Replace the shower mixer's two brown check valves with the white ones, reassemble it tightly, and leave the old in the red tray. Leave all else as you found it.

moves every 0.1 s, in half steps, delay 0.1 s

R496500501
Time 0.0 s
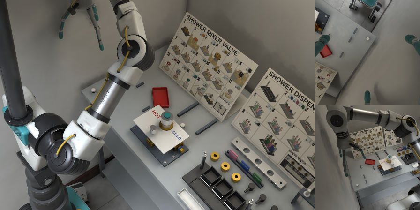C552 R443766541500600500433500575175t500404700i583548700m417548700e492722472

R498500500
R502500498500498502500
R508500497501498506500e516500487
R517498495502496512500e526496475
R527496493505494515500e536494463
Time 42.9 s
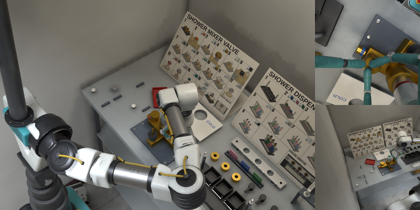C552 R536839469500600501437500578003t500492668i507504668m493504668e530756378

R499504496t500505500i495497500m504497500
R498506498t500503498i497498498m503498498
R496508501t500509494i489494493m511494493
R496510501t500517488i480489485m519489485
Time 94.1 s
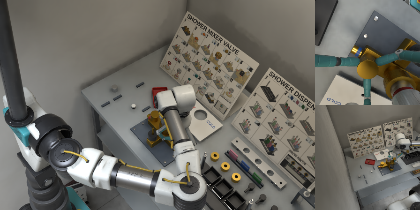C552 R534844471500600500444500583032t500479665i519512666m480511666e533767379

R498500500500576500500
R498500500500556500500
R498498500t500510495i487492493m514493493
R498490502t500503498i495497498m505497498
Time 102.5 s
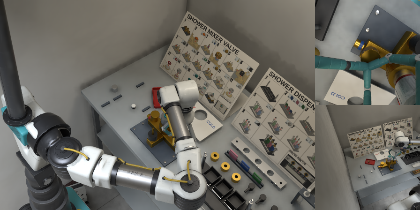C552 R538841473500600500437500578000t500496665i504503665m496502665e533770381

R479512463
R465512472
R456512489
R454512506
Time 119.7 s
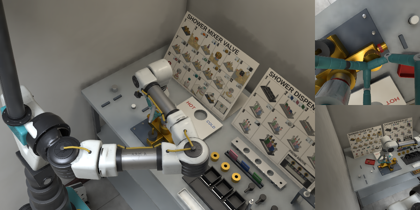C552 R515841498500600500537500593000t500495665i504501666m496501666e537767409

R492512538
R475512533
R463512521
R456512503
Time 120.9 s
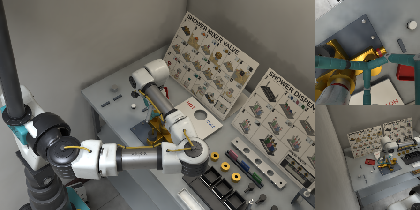C552 R512840497500600500537499593000t500496665i504502666m496501666e537768408

R527512526
R512512536
R492512538
R475512535
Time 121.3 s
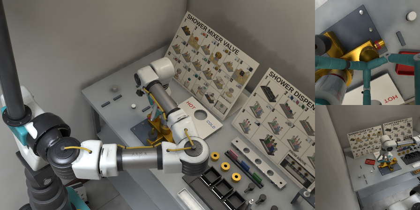C552 R515840500500600500537500593000t500495665i504501666m496501666e537768412

R463512521
R456512505
R459510487
R467510471
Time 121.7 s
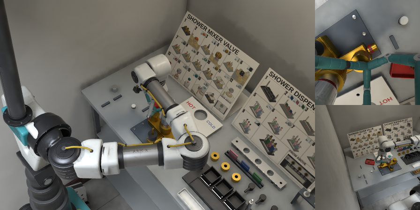C552 R511840503501600500537499593000t500496665i504502666m496502666e537768415

R483510460
R501512457
R518512464
R532512476
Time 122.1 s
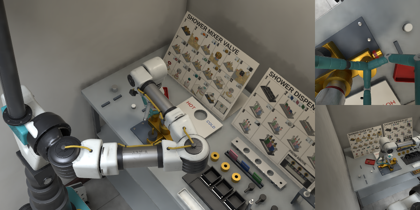C552 R509840499501600500537499593000t500496665i504502666m496502666e537768412

R537512494
R539512512
R527512528
R513512538
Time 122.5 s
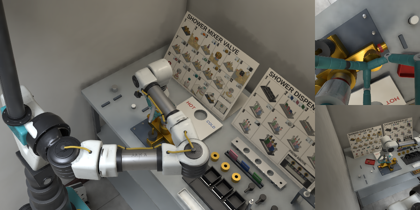C552 R515840498500600500537500593000t500495665i504501666m496501666e537769409

R492512538
R475512533
R461512519
R454512504
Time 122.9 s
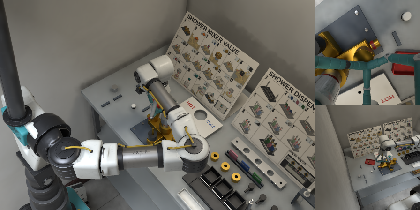C552 R514840503500600500537500593000t500496665i504502666m496501666e537769415

R457512485
R468512469
R485512460
R503512457
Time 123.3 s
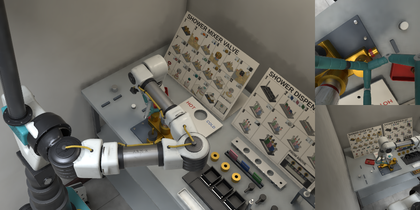C552 R509840501501600500537499593000t500496665i504502666m496502666e537769415

R518512464
R532512476
R538514496
R539514512
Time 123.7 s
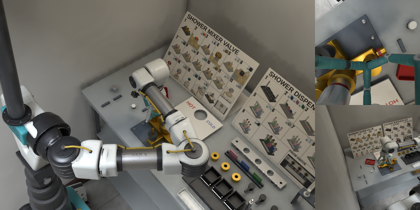C552 R512840497500600500537499593000t500496665i504502666m496501666e537769408

R527512528
R512512536
R492512538
R475512533
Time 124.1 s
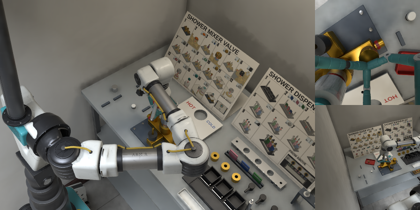C552 R515840500500600500537500593000t500495665i504501666m496501666e538770411

R463512521
R456512505
R461510495
hold
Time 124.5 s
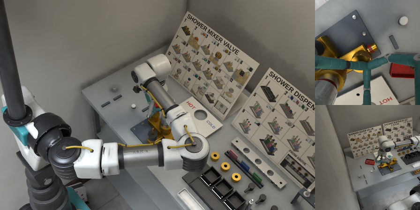C552 R511840503500600500537499593000t500496665i504502666m496502666e537770416

R481512493
hold
hold
hold
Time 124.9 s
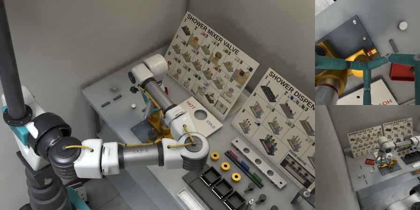C552 R509840502501600500537500593000t500496665i504502666m496502666e537770416

R493512495
R491512483
R491512469
R499512460
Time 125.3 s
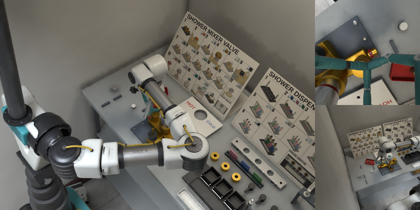C552 R509840502500600500537500593000t500496665i504502666m496502666e537770415

R513512459
R529512471
R538512485
R539512503
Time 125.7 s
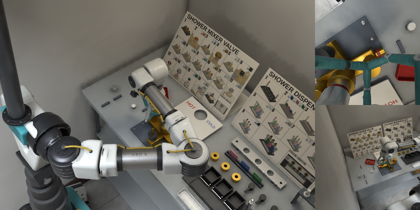C552 R511840497501600500537499593000t500496665i504502666m496502666e538770409

R534512521
R520512533
R502512538
R484512535
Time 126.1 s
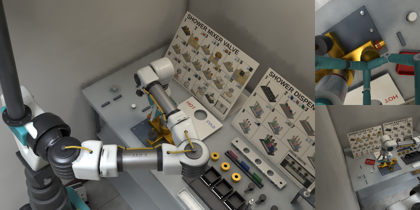C552 R515840500500600500537500593000t500495665i504501666m496501666e538771411

R468512528
R458512513
R457512495
R462512478
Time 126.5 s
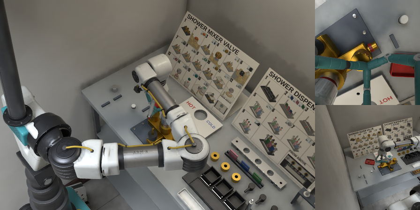C552 R511840503500600500537499593000t500496665i504502666m496502666e537771415

R474512464
R493512459
R511512460
R527512471
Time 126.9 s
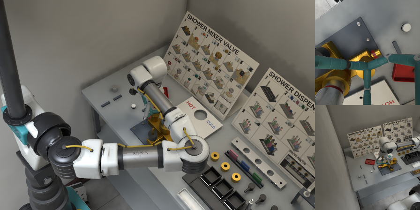C552 R509840499501600500537499593000t500496665i504502666m496502666e538771413

R536512486
R539512503
R533512517
R523512518
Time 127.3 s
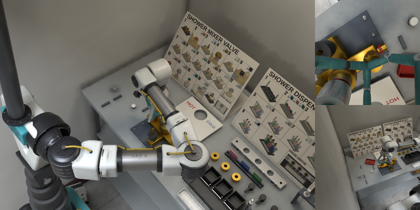C552 R514840497500600500537500593000t500495665i504502666m496501666e538771409

hold
hold
hold
hold
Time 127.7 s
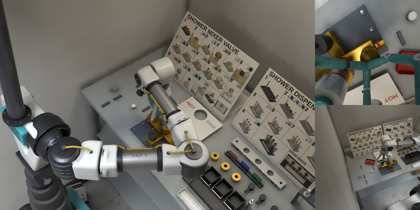C552 R516840499500600500537500593000t500495665i504501666m496501666e538771410

hold
R502502502t500512493i484492490m517492490
R498494502t500511494i485492491m515493491
R487492504t500503497i493497495m507497495
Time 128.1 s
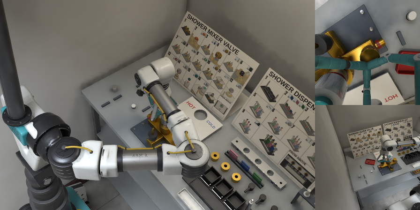C552 R516840499500600500537500593000t500495665i504501666m496501666e538771410

R470492505500502500500t500487501i509506500m491506500
R468494503500512500500t500480502i521512501m480513501
R476498502500524500500t500479503i521513502m479513502
R488502502500534500500t500486501
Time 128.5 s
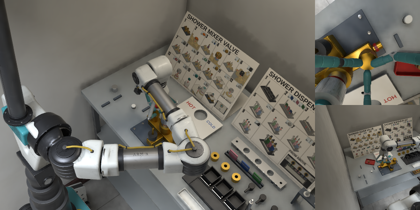C552 R512839500500600500542500591035t500476667i521512667m479512667e538771412

R494508501500538500500i505503500
R496514501500538500500
R498522498500540500500
R498524500500540500500
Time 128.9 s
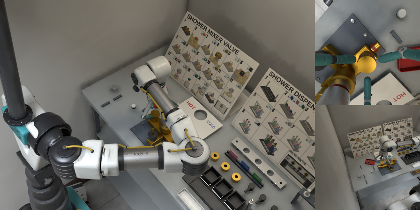C552 R512841500500600500560500580047t500470667i526515668m474515668e538772412

R498522500500538498500
R498518500500528498500e500504500
R496514501
hold
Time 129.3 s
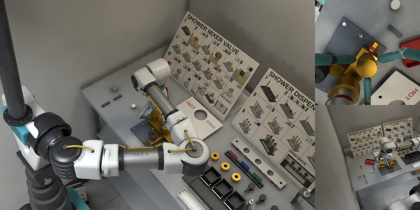C552 R512843500501600499572500570047t500470667i526515668m474515668e538773412

hold
hold
hold
Rt500506500i495497500m505497500
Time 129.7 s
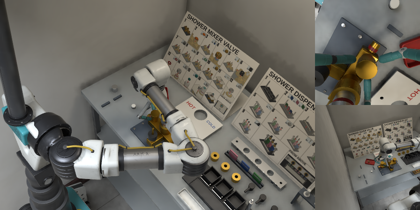C552 R512844500501600500573500568047t500470667i526515668m474515668e538773412

Rt500511500i491495500m509495500
Rt500502499i497498499m503498499
Rt500503497i495497497m505497497
Rt500506495i493496495m507496495
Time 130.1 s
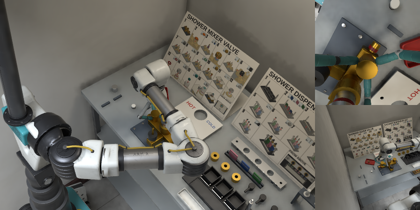C552 R512844500501600500573500568036t500475667i521512667m479512667e538773412

R498500500
R498498500500486500500t500508497i492496497m508496497
R498498500500464500500
R498498500500442500500t500507498i493495497
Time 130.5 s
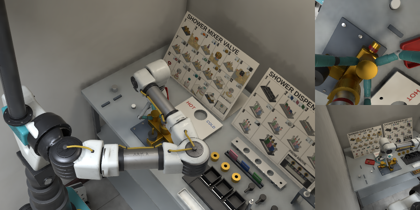C552 R512844500501600500571500571033t500476666i519511666m481511666e538773412

R498498500500428500500
R498500500498422500500
R498500500498420500500e501498494
R498500500498420500500
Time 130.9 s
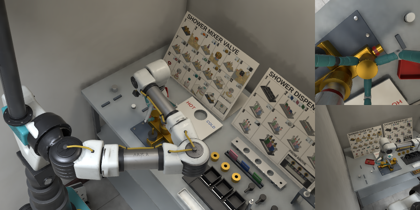C552 R512844500501600500540500592032t500476666i520511666m482511666e538773412

R498500500500420500500
R498498500500434500500
R498496500500456500500
R498492500
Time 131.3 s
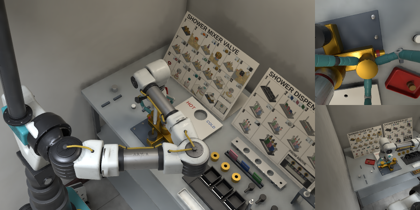C552 R512844500501600500498500600032t500476666i520511666m482512666e538773412

R498490500i491496496m506494497
hold
hold
hold
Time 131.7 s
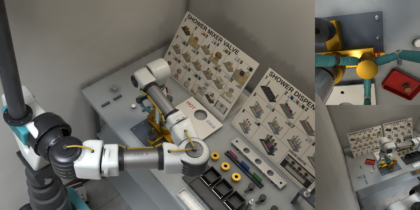C552 R512843500501600500494500600032t500476666i519511666m481511666e538773412

hold
R496484501500498502500
R493472507500496502500
R484468525500492502500
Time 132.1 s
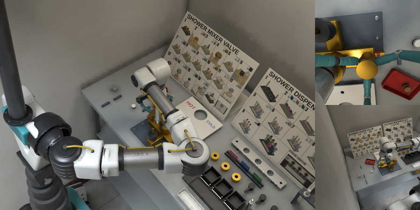C552 R512841500500600500494500600032t500476666i519511666m481511666e538772412

R472474549500490500500
R457490578500488500500e490490585
R443506605500486500500
R433524621500486500500
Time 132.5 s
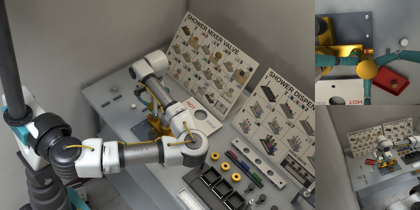C552 R507839510500600500488500599032t500476666i519511666m481511666e536770424

R431538628500486500500
R430552626500486500500
R435562619502484500500
R446570597502484500500e459536594
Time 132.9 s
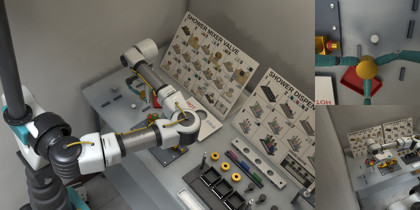C552 R497846530499600499480501598032t500476666i519511666m481511667e531774445

R460572572502486500500t500506498i492494495
R475564543
R487552520502494498500
hold
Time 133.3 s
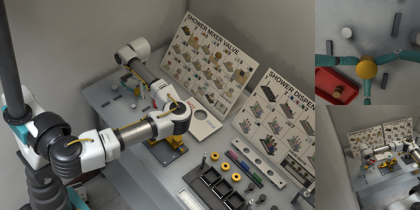C552 R492856539499600499474501596032t500476667i519510666m481511666e526779454

R496516501t500505498i494496497m506497497
R496506501502500500500t500502499i498499499m502499499
Rt500499500i501500500m499500500
R498500500i501501500m499500500
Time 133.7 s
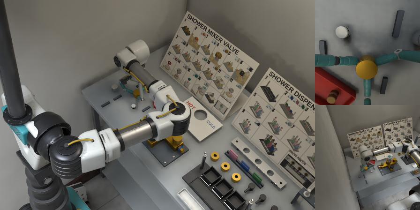C552 R492859540500600500473500596034t500475667i520511666m480511667e526781455

Rt500498500i502501500m498501500
Rt500498500i502501500m498501500
Rt500495502i504503500m495503500
Rt500497500
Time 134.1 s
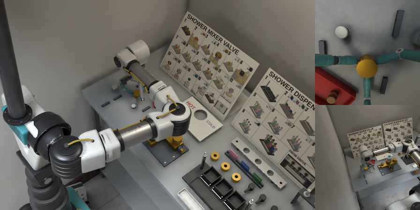C552 R492858540500600500473500596040t500472667i523512666m477513667e526781454

Ri503502501
Rt500500499i502501501
Rm499501501
hold
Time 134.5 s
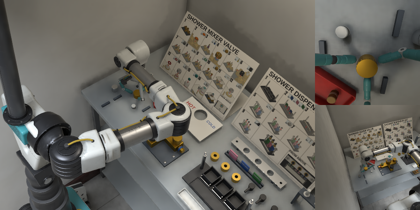C552 R492858540500600500473500596046t500470667i526515667m474514667e526781454

hold
R498482500
R498464498500502500500
R503446491500510500500
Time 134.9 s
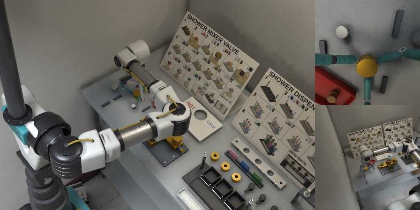C552 R492857540500600500473500596047t500470667i526515667m474515668e526780454

R506440479500520500500
R519438456500530500500
R533438431500536500500t500502500i498499500m502499499e533464431
R543444407500538500500t500505500i496498500m504498499
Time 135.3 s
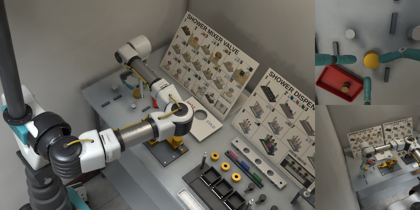C552 R495847534500600500486500599047t500471667i526515667m474515668e529775449

R550452392500540500500i496498500m504498500
R555462383498540500500t500505500i496498500m504498500
R559470380498540500500t500500501i499500500m500500501
R555480385498540500500t500503499i497498499m503498499
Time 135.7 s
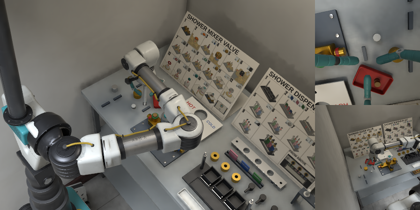C552 R502841519500600501505499600036t500476667i521512667m478513667e534772435

R551486394498540500500t500501500i498499500m502499500e517494386
R540496414498540500500t500503499i498498499m503498499e510494405
R528502436498538500500t500505498i494497498m506497498
R516506463498528500500t500500501i500500501m500500501
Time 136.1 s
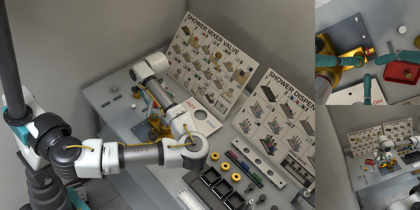C552 R511839502500600501529499596029t500479666i518510666m482511666e538770414

hold
hold
R498500498t500499500
hold
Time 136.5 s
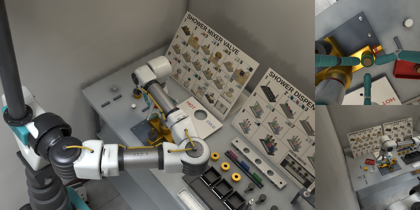C552 R512839499500600500536500593032t500478668i519511668m481511668e538771412

hold
R496506501500500498500
R496514501
R496520501
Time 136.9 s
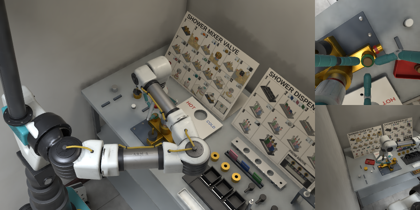C552 R512840499500600500536500593032t500478667i519511668m481511668e538771412

R496522501
hold
hold
hold
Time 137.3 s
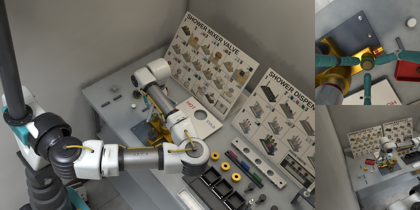C552 R512843500500600500536500593032t500478667i519511668m481511668e538772412

hold
Rt500506500i495497500m505497500
Rt500511500i490494500m510494500
Rt500512500i489494500m511494500
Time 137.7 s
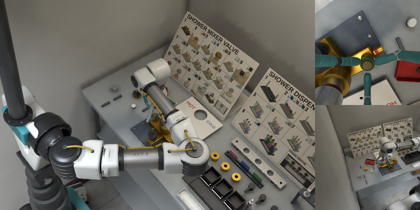C552 R512843500500600500536500593021t500484668i514508668m485509668e538772412

Rt500502499i498499499m503498499
Rt500503498i495497497m505497497
hold
Rt500505498i494497497m505497497
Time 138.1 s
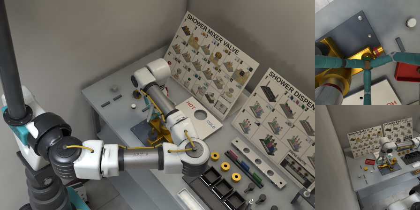C552 R512843500500600500536500593012t500488666i511506667m489506667e538772412

Ri493496497m506497497
Rt500506497i493496496m507496496
Ri492495496m508495496
R498496500t500507497i491495495m509495495
